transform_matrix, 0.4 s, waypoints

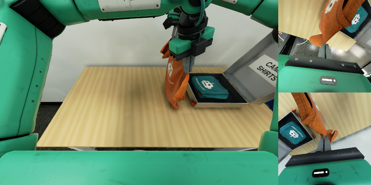R 688 -191 374, 0 0 -100, 33 95 0, 3. L 421 -180 371, 0 -32 -95, 31 -90 30, 2. Base. Head 0 50. Camera 133 0 580, 64 0 -77, 0 -100 0
right matrix: -0.946 0.325 0.000 0.688 0.325 0.946 -0.003 -0.191 -0.001 -0.003 -1.000 0.374; gripper: 0.003
left matrix: 0.949 0.314 -0.002 0.421 0.297 -0.901 -0.317 -0.180 -0.102 0.300 -0.949 0.371; gripper: 0.002
base: 0.000 0.000 0.000
head: 0.002 0.874

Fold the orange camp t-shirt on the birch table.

right matrix: -0.908 0.418 -0.006 0.689 0.418 0.908 -0.002 -0.141 0.004 -0.005 -1.000 0.331; gripper: 0.000
left matrix: 0.913 0.408 0.002 0.422 0.392 -0.877 -0.278 -0.131 -0.112 0.254 -0.961 0.328; gripper: 0.000
